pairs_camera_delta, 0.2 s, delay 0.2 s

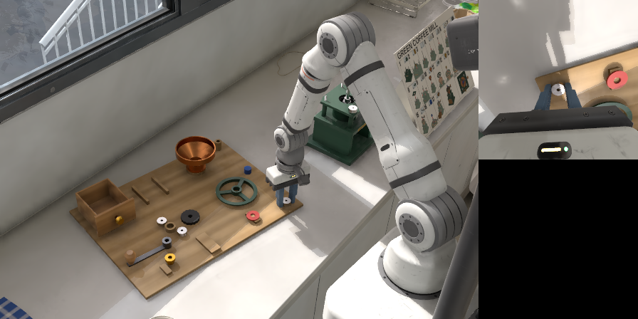R 129 113 1772, -1 77 63, -89 28 -36, 28. Base. Camera 1233, 2 -77 -64

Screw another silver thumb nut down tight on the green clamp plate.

position x=+0 y=-4 z=-4 grip=-26 | base forward=+0 left=+0 turn_left=+0.0
